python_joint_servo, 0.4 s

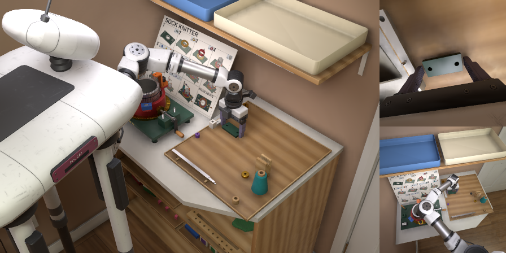R joints -25 101 105 94 79 75 -50, 748 -186 20, 0 0 -100, -27 -96 0, 90. Torso joints 570. Base. Camera -428 -785 1179, 62 42 -66, 55 -84 -2
arm.servo_j([-0.438, 1.769, 1.830, 1.645, 1.383, 1.300, -0.879])
arm.gripper.move(0.090)
torso.move(0.570)
base.move(0.000, 0.000, 0.000)

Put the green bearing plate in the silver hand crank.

arm.gripper.move(0.070)
